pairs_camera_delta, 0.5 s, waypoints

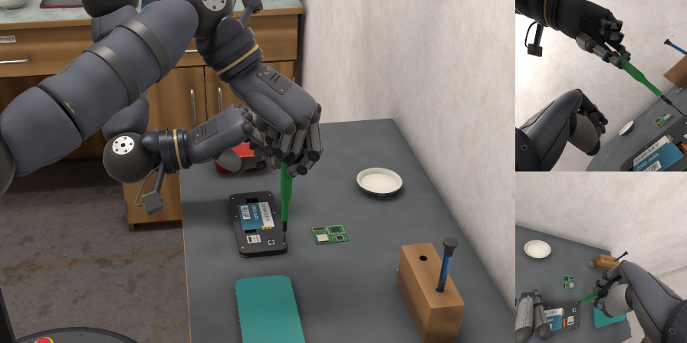R 38 -12 855, 1 83 55, 92 22 -34, 6, tips 15 34 124, 24 54 126, 6 57 125, -10 43 56, -22 42 51. L 36 -23 984, 85 30 43, -50 68 53, 0, tips 21 -44 80, 18 -48 125, 6 -43 74, -10 -40 67, -22 -39 60. Base. Camera 1489, -1 -83 -56

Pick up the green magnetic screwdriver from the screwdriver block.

R: position x=+0 y=+2 z=+1 grip=-6 thumb thumb_x=+2 thumb_y=+14 thumb_z=-4 index index_x=-2 index_y=-10 index_z=-4 middle middle_x=+0 middle_y=-7 middle_z=-3 ring ring_x=+0 ring_y=-1 ring_z=+0 little little_x=+0 little_y=+0 little_z=+0 | L: position x=-1 y=+0 z=-1 rotation rx=-0.1 ry=-0.1 rz=+0.1 thumb thumb_x=+0 thumb_y=+0 thumb_z=-1 index index_x=-1 index_y=-1 index_z=+0 middle middle_x=+0 middle_y=+0 middle_z=+0 ring ring_x=+0 ring_y=+0 ring_z=+0 little little_x=+0 little_y=+0 little_z=+0 | base forward=+0 left=+0 turn_left=+0.0
